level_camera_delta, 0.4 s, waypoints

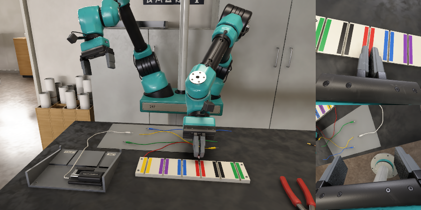R -215 162 852, 18 91 -38, -92 29 27, 94. L 121 355 596, -7 61 -79, -100 -1 9, 5. Camera 395, 0 34 94, 100 0 0

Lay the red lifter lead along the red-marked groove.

R500500500 L492503407505501499495
